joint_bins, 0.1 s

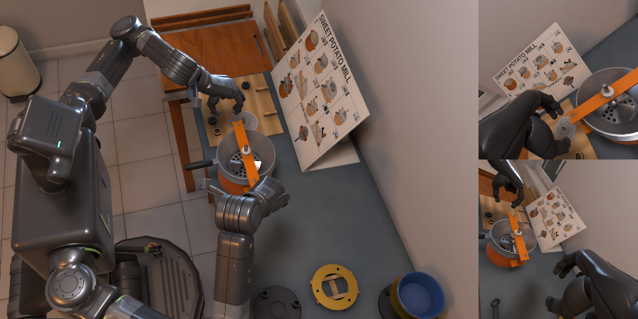R joints 89 40 -50 111 82 -88 24, 454 -101 262, 7 5 -100, 73 68 8, 41, tips 15 19 124, 24 75 125, 7 75 125, -10 40 66, -22 39 59. L joints 88 63 -61 129 67 -94 63, 430 241 189, 5 -1 -100, -100 -5 -4, 40, tips 15 -19 124, 24 -74 125, 6 -75 125, -10 -40 66, -21 -39 60. Torso joints 276. Base. Camera 306 -509 1182, 11 50 -86, 98 -20 1

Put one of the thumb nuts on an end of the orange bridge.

128 128 128 128 128 128 128 107 128 128 128 128 128 128 128 128 128 128 128 128 128 128 128 121 145 130 130 131 140 117 108 128 128 128 128 128 128 128 128 128 128 128 128 128 128 128 128 128 128 128
